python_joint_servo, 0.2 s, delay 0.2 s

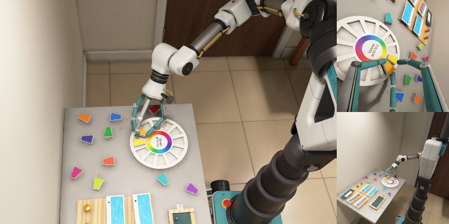R joints 15 60 -48 114 66 -42 34, 479 -188 49, 27 55 -79, 95 -5 30, 38, tips 0 -28 199, 18 10 199, -24 14 199. Torso joints 449. Base. Camera 510 485 1251, -9 -53 -84, -100 3 9
arm.servo_j([0.257, 1.040, -0.834, 1.988, 1.156, -0.740, 0.595])
arm.gripper.move(0.038)
arm.move_thumb(0.000, -0.028, 0.199)
arm.move_index(0.018, 0.010, 0.199)
arm.move_middle(-0.024, 0.014, 0.199)
torso.move(0.449)
base.move(0.000, 0.000, 0.000)

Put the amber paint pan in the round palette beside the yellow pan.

arm.servo_j([0.255, 1.026, -0.843, 1.963, 1.153, -0.733, 0.572])
arm.gripper.move(0.023)
arm.move_thumb(0.000, -0.023, 0.199)
arm.move_middle(-0.018, 0.008, 0.198)
